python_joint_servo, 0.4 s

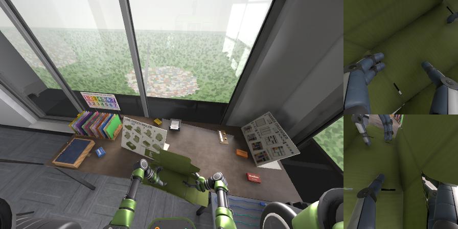R joints 20 -7 72 47 -96 -43, 418 -125 39, 55 75 -37, 81 -38 45, 60, tips 0 -45 154, 12 40 145, -12 24 147. L joints -5 -3 83 42 -98 23, 427 68 30, 29 -40 -87, -86 -51 -5, 80, tips 0 54 146, 12 -44 147, -12 -41 147. Torso joints 762. Base. Camera 111 0 974, 73 -2 -68, -2 -100 0
right.servo_j([0.346, -0.116, 1.263, 0.827, -1.671, -0.742])
right.gripper.move(0.060)
right.move_thumb(0.000, -0.045, 0.154)
right.move_index(0.012, 0.040, 0.145)
right.move_middle(-0.012, 0.024, 0.147)
left.servo_j([-0.083, -0.059, 1.444, 0.726, -1.712, 0.402])
left.gripper.move(0.080)
left.move_thumb(0.000, 0.054, 0.146)
left.move_index(0.012, -0.044, 0.147)
left.move_middle(-0.012, -0.041, 0.147)
torso.move(0.762)
base.move(0.000, 0.000, 0.000)

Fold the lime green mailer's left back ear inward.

right.servo_j([0.339, -0.120, 1.261, 0.802, -1.628, -0.757])
right.gripper.move(0.063)
right.move_thumb(0.000, -0.050, 0.153)
right.move_middle(-0.012, 0.020, 0.146)
left.servo_j([0.237, 0.049, 1.277, 0.817, -1.861, 0.051])
left.gripper.move(0.073)
left.move_thumb(0.000, 0.046, 0.146)
left.move_middle(-0.012, -0.044, 0.147)
